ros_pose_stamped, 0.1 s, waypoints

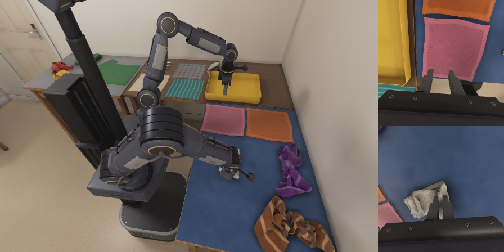R 494 -71 853, 18 31 -93, -45 -82 -36, 8. L 451 369 981, 0 0 -100, -7 -100 0, 33. Base. Camera 387 -501 1589, -13 68 -72, 99 13 -5
right_pose: {position: {x: 0.4939, y: -0.0714, z: 0.8531}, orientation: {x: -0.952, y: 0.246, z: -0.047, w: 0.176}}
right_gripper: {position: 0.0076}
left_pose: {position: {x: 0.4512, y: 0.3687, z: 0.9806}, orientation: {x: -0.999, y: 0.035, z: 0.000, w: 0.001}}
left_gripper: {position: 0.0329}
base: {forward: 0.0000, left: 0.0000, turn_left: 0.000}

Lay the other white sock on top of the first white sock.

right_pose: {position: {x: 0.4955, y: -0.0560, z: 0.8679}, orientation: {x: -0.969, y: 0.210, z: -0.030, w: 0.130}}
right_gripper: {position: 0.0069}
left_pose: {position: {x: 0.4512, y: 0.3682, z: 0.9807}, orientation: {x: -0.999, y: 0.035, z: 0.000, w: 0.001}}
base: {forward: -0.0006, left: 0.0000, turn_left: 0.000}
